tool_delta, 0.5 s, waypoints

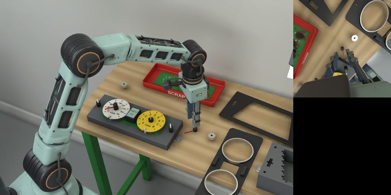R 56 1125 1020, -1 100 0, 34 0 -94, 33. Base. Camera 1163, -6 70 71, 100 9 0

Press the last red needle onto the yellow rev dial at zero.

R507503520500500508500 B500500500
